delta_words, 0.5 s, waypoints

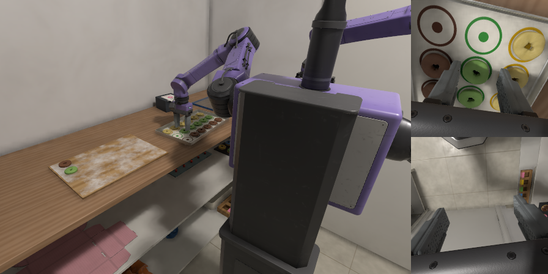R 384 268 831, 0 100 0, -82 0 57, 94. L -106 495 1067, 0 100 0, -84 0 55, 53. Base. Camera 534, 1 46 89, 100 -2 0

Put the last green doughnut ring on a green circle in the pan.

R right 0 L left 153 up 28 near 139 ccw 12 B500500500
